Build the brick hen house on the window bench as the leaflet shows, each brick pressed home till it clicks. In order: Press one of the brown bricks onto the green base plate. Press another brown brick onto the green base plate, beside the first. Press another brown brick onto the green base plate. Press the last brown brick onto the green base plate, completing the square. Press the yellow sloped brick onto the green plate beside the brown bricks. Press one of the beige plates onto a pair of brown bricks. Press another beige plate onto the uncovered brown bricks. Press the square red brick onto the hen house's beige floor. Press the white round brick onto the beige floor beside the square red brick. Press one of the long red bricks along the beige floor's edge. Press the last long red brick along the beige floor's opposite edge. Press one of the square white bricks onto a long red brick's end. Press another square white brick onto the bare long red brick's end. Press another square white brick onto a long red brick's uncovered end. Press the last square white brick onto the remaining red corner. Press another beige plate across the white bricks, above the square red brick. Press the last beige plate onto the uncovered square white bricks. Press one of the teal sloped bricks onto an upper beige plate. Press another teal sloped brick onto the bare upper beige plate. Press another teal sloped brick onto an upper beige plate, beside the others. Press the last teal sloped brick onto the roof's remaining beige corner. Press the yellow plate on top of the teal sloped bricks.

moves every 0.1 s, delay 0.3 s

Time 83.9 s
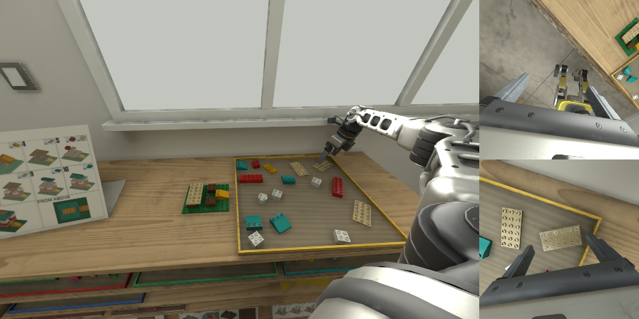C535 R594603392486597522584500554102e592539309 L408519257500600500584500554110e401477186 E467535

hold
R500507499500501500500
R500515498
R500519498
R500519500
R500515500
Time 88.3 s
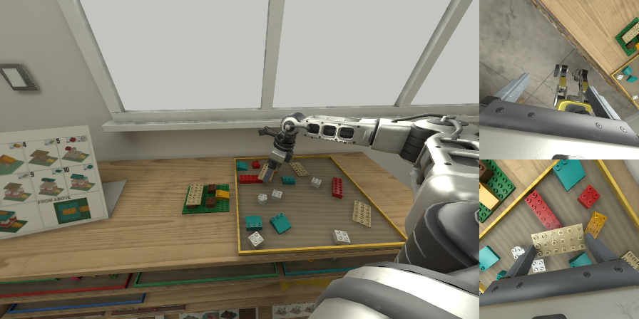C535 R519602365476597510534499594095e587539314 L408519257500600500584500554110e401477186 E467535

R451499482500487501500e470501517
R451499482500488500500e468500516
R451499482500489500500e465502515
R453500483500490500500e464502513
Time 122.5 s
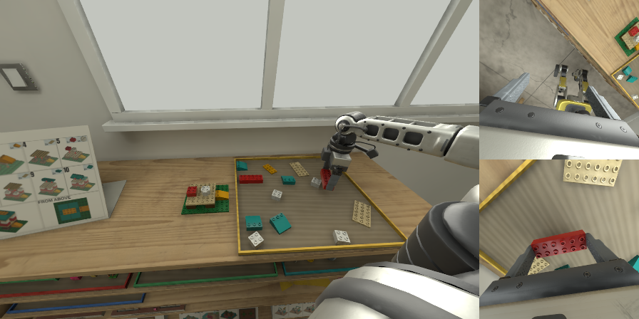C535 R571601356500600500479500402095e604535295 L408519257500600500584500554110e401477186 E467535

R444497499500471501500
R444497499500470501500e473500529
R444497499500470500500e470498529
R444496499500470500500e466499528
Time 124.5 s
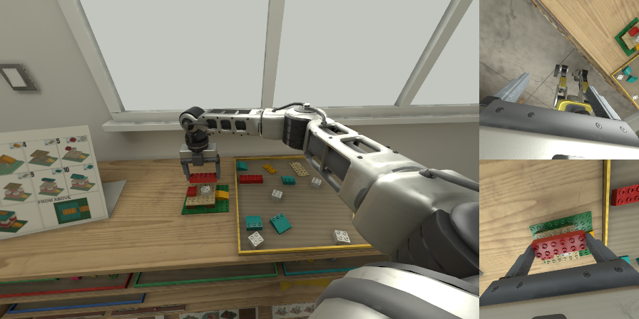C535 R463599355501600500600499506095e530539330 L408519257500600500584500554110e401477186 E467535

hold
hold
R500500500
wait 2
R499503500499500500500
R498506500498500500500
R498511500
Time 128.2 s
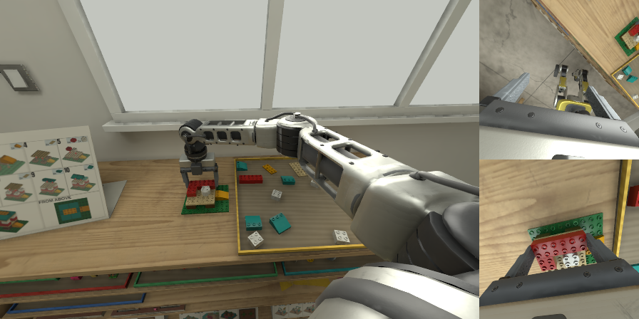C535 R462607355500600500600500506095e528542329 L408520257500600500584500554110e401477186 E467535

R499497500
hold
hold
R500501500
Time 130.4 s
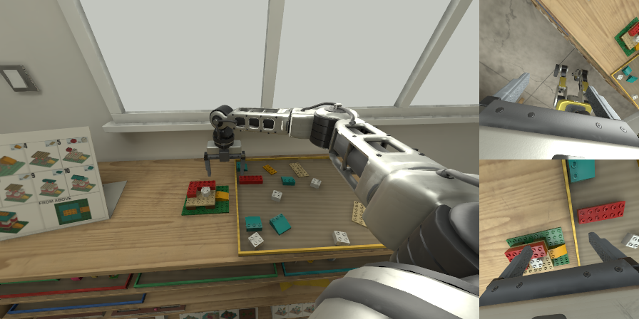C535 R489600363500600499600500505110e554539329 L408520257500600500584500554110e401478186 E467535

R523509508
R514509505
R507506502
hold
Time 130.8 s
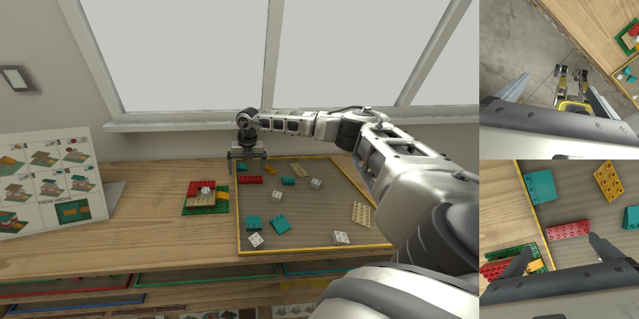C535 R505603368499600500600501503110e564540327 L408520257500600500584500554110e401478186 E467535

hold
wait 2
R499506500500501500500
R500511500
R500513501500501499500
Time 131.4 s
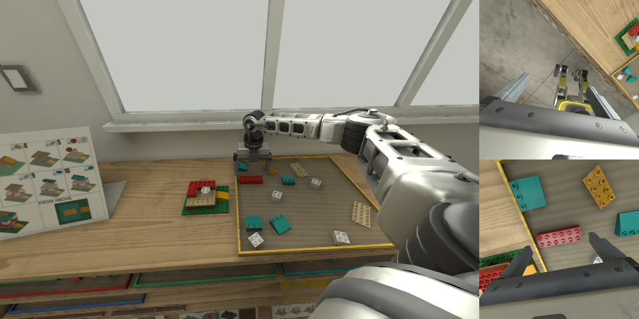C535 R508605369500600500600500503110e565540326 L408520257500600500584500554110e401478186 E467535

R500512501
R500510500500500500500
R500508500
hold
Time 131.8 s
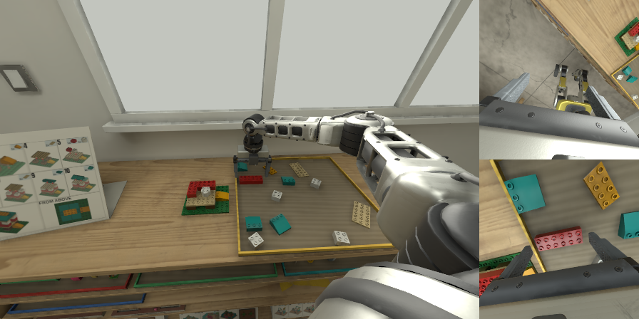C535 R508609369500600500600500502110e564542326 L408520257500600500584500554110e401478186 E467535

R500502500
R500500500500500500460
R500500500500500500460
R500500500500500500460
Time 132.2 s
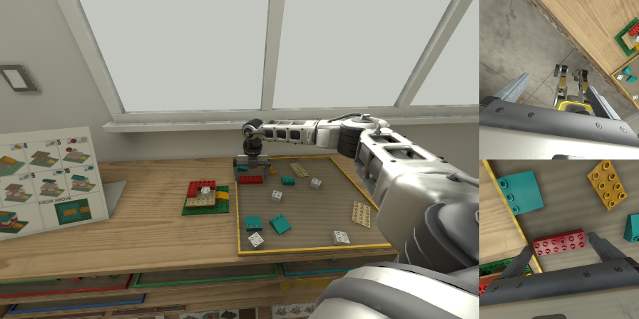C535 R508612369500600500600500502110e564543326 L408520257500600500584500554110e401477186 E467535

R500500500500500500490
R500500500500500500490
R500500500500500500490
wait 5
R500492500
R499484499
R494477496
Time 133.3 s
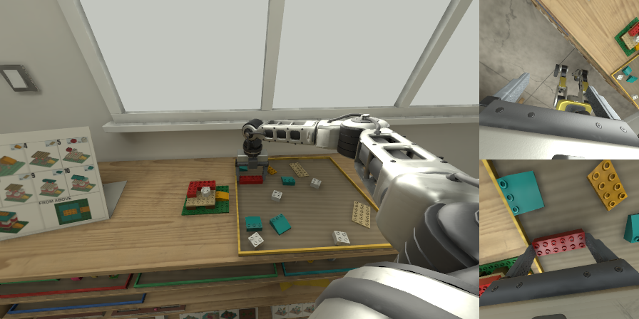C535 R508612369500600500600500502095e564543326 L408520257500600500584500554110e401478186 E467535

R487475491
R476480483
R466487476500499500500
R461490473500498500500
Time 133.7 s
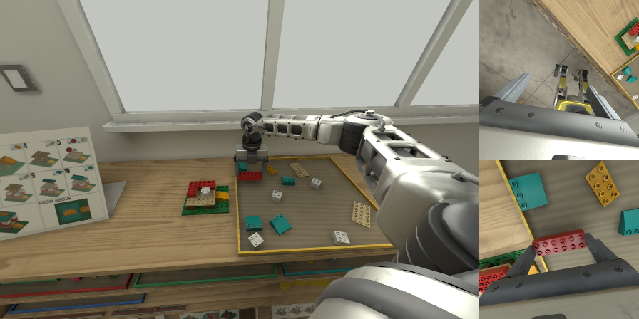C535 R505603367500600500600500502095e564540327 L408520257500600500584500554110e401478186 E467535

R460490473
R460490472500499500500
R460492472
R461495472499498500500e468495504
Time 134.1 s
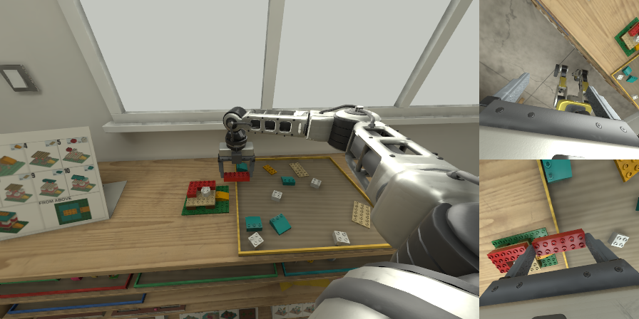C535 R489598356500600500600500503095e556539329 L408520257500600500584500554110e401477186 E467535

R462498474
R467500477
R473503481500499501500
R483506488
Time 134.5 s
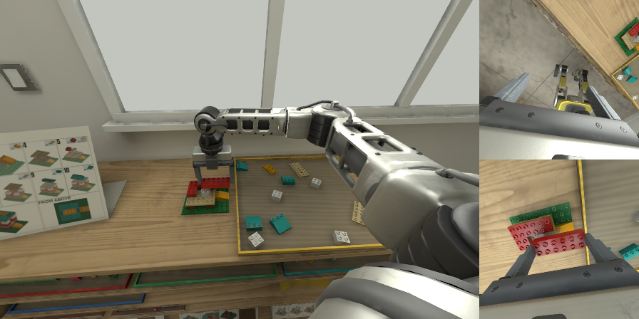C535 R472595344501600500600499505095e542536331 L408519257500600500584500554110e401477186 E467535

R490507494
R495505497500500500500
R498503498
R499501499
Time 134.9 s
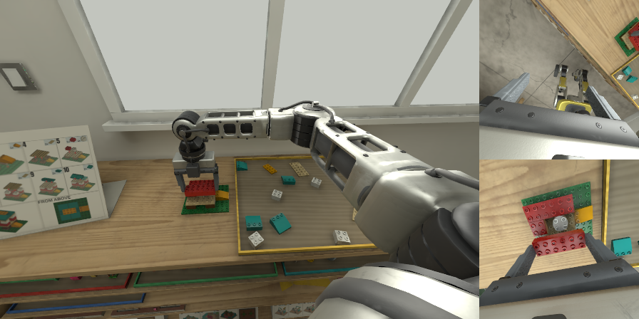C535 R463597339500600500600500506095e535537330 L408519257500600500584500554110e401477186 E467535

hold
R500500500
hold
hold
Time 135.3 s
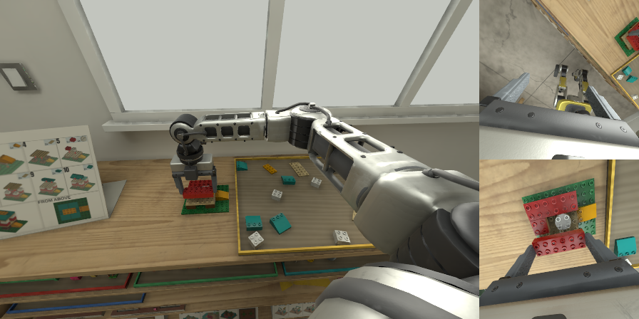C535 R463597338500600500600500506095e534538330 L408519257500600500584500554110e401477186 E467535

R500503500
R500506499499500500500
R500512499
R500515500
R500512500
R500505500
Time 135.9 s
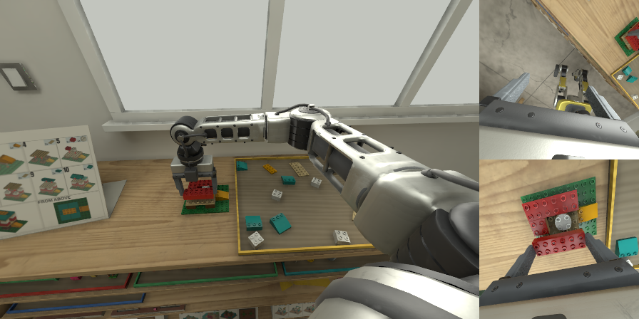C535 R463600338500600499600500506095e534539330 L408519257500600500584500554110e401477186 E467535

R500502501
R500502502
R499502501
R499502499
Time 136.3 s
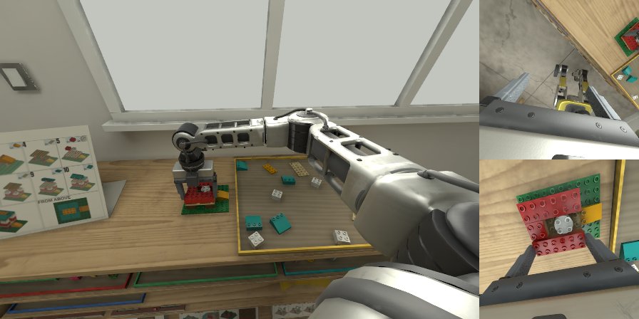C535 R463603338500600499600500506095e534541330 L408519257500600500584500554110e401477186 E467535

R500501498
R502501499
R502501501
R501501503
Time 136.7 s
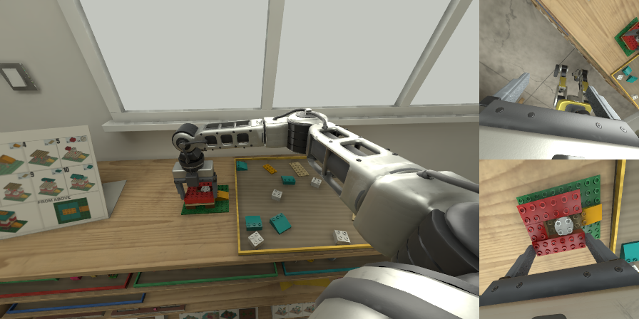C535 R462604338500600499600500506095e534541330 L408519257500600500584500554110e401477186 E467535

R499501503
R497502501
R498502499
R499502497
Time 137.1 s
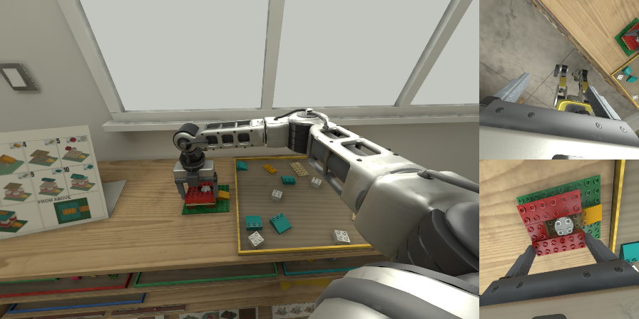C535 R463604339500600499600500506095e534541330 L408519257500600500584500554110e401477186 E467535

R500506498
R501509499
R501513499
R501517499
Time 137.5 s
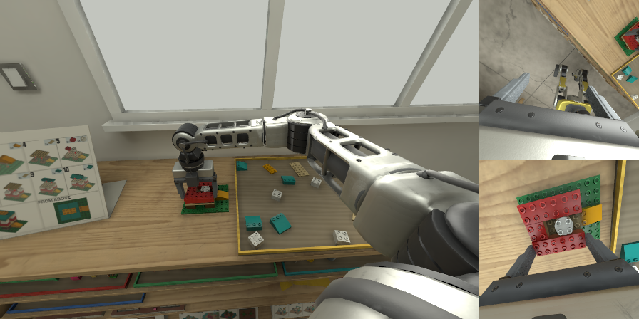C535 R462604339500600499600500506095e533541330 L408519257500600500584500554110e401477187 E467535

R501521499
R501523499
R501520499
hold
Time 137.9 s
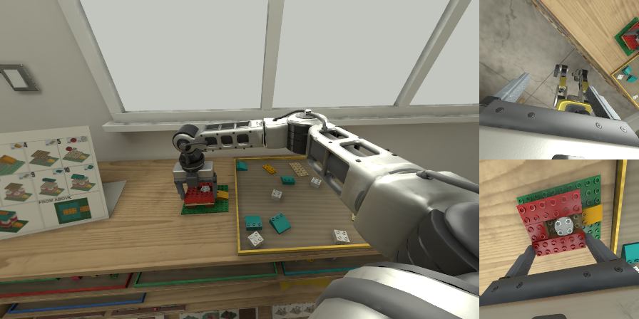C535 R462605339499600500600501506095e533542331 L408519257500600500584500554110e401477187 E467535

hold
R501509499
R501503499
R501500499
R501497499
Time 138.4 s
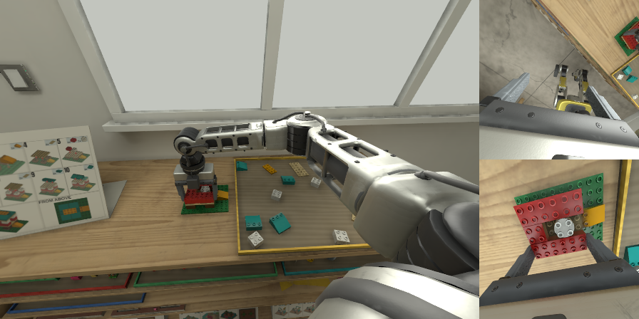C535 R462606339499600500600501506095e533542331 L408519257500600500584500554110e401477187 E467535

hold
hold
hold
hold
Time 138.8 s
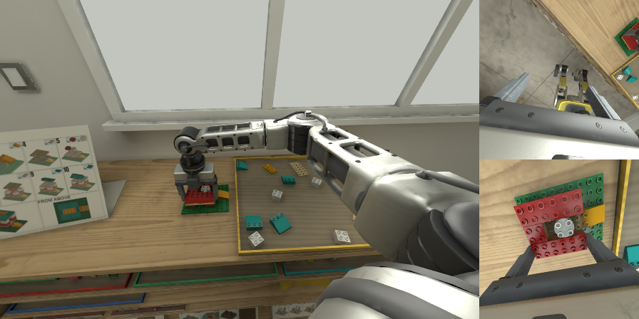C535 R463606338500600499600500506095e534542330 L408519257500600500584500554110e401477186 E467535

hold
R500504500
R500509500
R500511500
R501516500
R501521500
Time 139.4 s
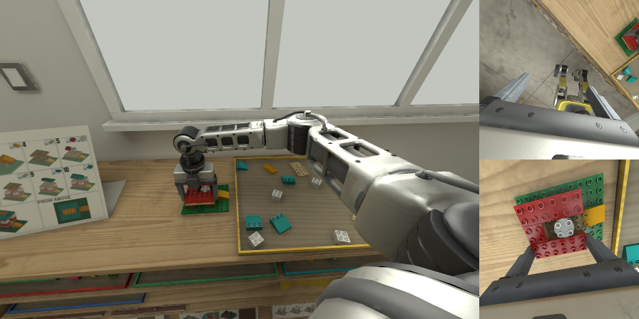C535 R462606338500600499600501506095e534542330 L408519257500600500584500554110e401477186 E467535

R501525500
R501525500
hold
hold
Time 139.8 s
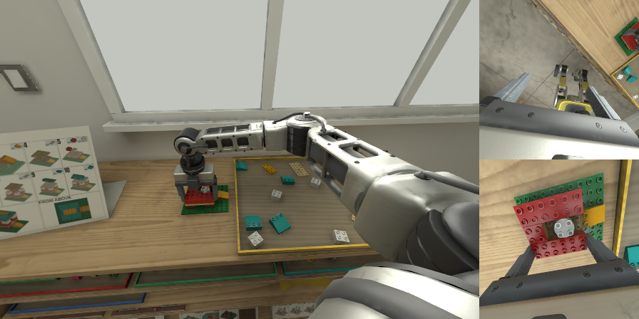C535 R462607339500600500600500506095e532543331 L408519257500600500584500554110e401477187 E467535

R501514500
R501504500
R501500500
R500497500
hold
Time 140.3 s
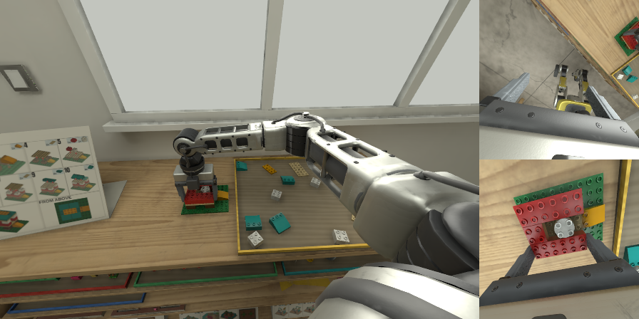C535 R462607339500600500600500506095e533542330 L408519257500600500584500554110e401477187 E467535

R500498500
hold
hold
R500501500
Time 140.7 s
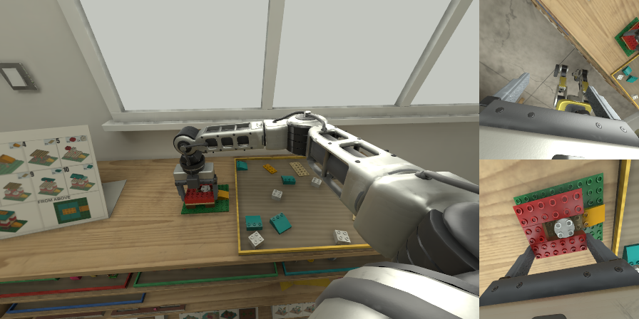C535 R463606338500600499600500506095e534542330 L408519257500600500584500554110e401477186 E467535

R500503500500500500514
R500502500500500500512
hold
hold
hold
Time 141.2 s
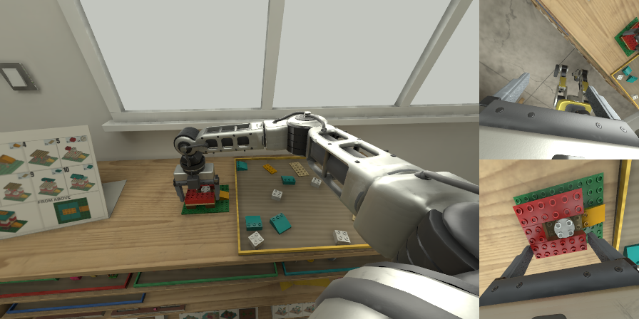C535 R463606338500600499600500506107e534542330 L408519257500600500584500554110e401477186 E467535

hold
R500493500
R502485500
R509478501500501500500
R519478503500503500460
R532484505500506500460
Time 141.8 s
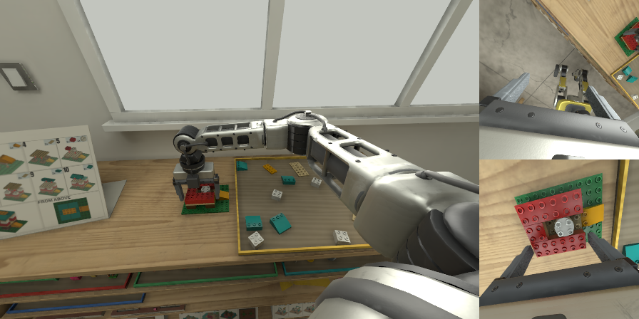C535 R463603338500600499600500506107e534541330 L408519257500600500584500554110e401477186 E467535

R543493506500508499460
R548499507500510500482
R550502507500511500500
R550504506500512499500
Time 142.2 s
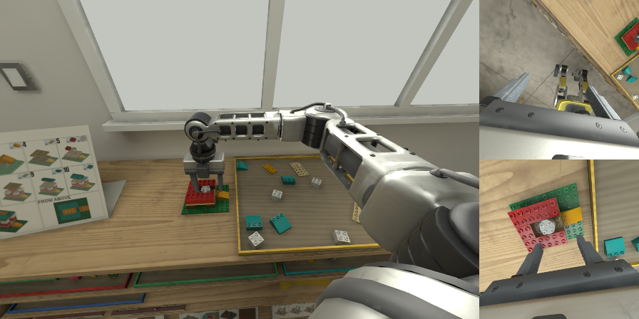C535 R476596340500600499600500498065e547538330 L408519257500600500584500554110e401477186 E467535

R550506506500512499500
R550507507500512500500e544497483
R549506507500512500500
R548505507500511499500
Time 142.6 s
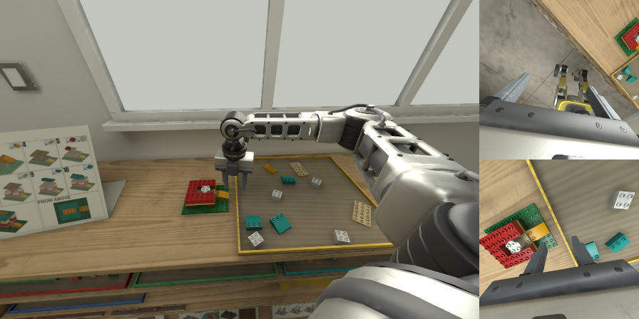C535 R498598343500600500598500481048e568538326 L408519257500600500584500554110e401477186 E467535

R547505506500510499500
R541505505500509500500
R533506505500506500500
R522508504500504499500
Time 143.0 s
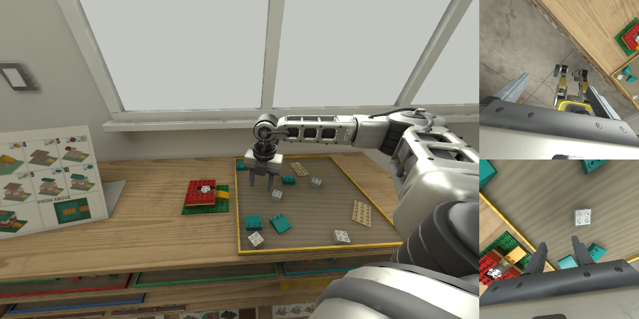C535 R519600345500600500593500464048e584537316 L408519257500600500584500554110e401477186 E467535

R513509502500503499500
R506506501
R502502500
hold
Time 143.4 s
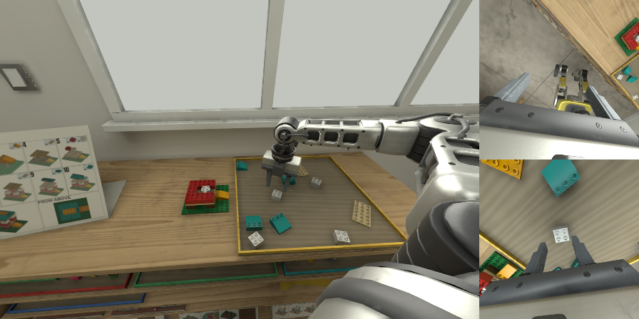C535 R530603347500600500591500458048e591538311 L408519257500600500584500554110e401477186 E467535

R500500500
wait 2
R500506500500501500500
R500513500
R500517499
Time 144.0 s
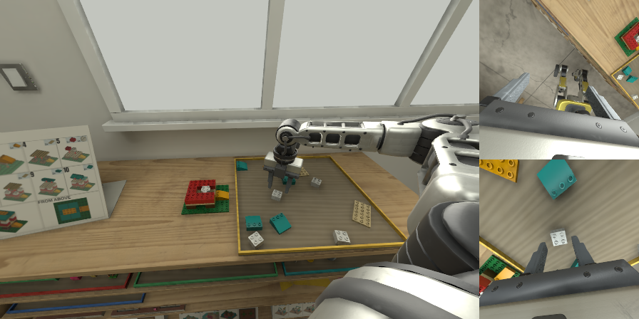C535 R530604347500600500590500457048e591538311 L408519257500600500584500554110e401477186 E467535

R500516499
R500512500
R500508501
R500504500
